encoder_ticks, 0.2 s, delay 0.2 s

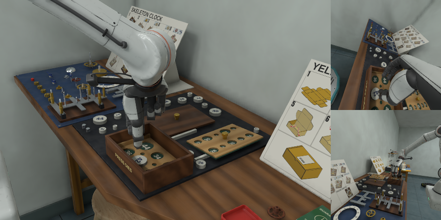R joints 24 7 117 20 76 -135, 497 -48 93, 0 0 -100, 37 93 0, 44, tips 22 34 176, 34 99 178, 9 99 178, -14 57 93, -31 55 84. Torso joints 469. Base. Camera 178 -754 555, 44 78 -45, 87 -49 1
2318,2133,3379,2281,2910,509,44,22,34,176,34,99,178,9,99,178,-14,57,93,-31,55,84,469,0,0,2048

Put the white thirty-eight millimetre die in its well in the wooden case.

2177,2098,3382,2343,2802,715,44,22,34,176,34,99,178,9,100,178,-14,57,93,-30,56,84,469,0,0,2048
